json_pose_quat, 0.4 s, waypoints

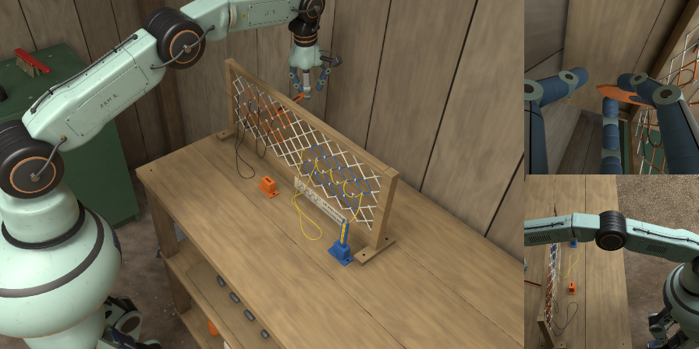R 704 -15 1035, 9 -1 -100, -97 22 -9, 29, tips 0 -35 147, 15 7 149, -15 7 149. Base. Camera -58 -832 1742, 44 59 -68, 80 -60 -1
{"arm": {"position": [0.704, -0.015, 1.035], "rotation": [0.030, -0.626, 0.779, -0.034], "gripper": 0.029, "thumb": [0.000, -0.035, 0.147], "index": [0.015, 0.007, 0.149], "middle": [-0.015, 0.007, 0.149]}, "base": [0.000, 0.000, 0.000]}

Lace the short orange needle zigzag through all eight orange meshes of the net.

{"arm": {"position": [0.702, -0.031, 1.091], "rotation": [0.046, -0.624, 0.778, -0.053], "gripper": 0.015, "thumb": [0.000, -0.035, 0.146], "index": [0.008, 0.005, 0.146], "middle": [-0.007, 0.006, 0.146]}}
